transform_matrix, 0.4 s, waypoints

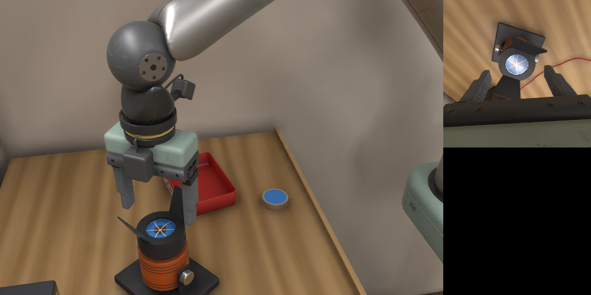R 613 77 165, 0 0 -100, -86 50 0, 86. Camera 600 577 591, -13 -82 -56, -99 16 -1
matrix: -0.502 -0.865 0.004 0.613 -0.865 0.502 0.001 0.077 -0.003 -0.003 -1.000 0.165; gripper: 0.086

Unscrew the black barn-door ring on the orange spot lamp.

matrix: -0.561 -0.828 0.004 0.613 -0.828 0.561 0.001 0.077 -0.003 -0.003 -1.000 0.117
